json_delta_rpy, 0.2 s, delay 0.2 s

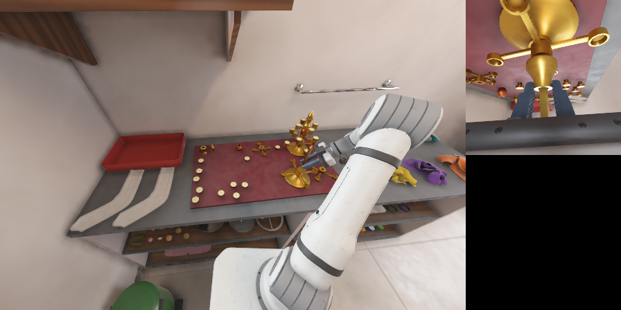R 525 -183 127, 4 71 -71, -100 5 0, 25. Base. Camera 6 152 691, 71 2 -70, 3 -100 0

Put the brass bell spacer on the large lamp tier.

{"arm": {"position": {"x": 0.0, "y": 0.6, "z": -0.7}, "rotation": {"roll": 0.2, "pitch": 0.1, "yaw": 0.0}, "grip": 0.33}}
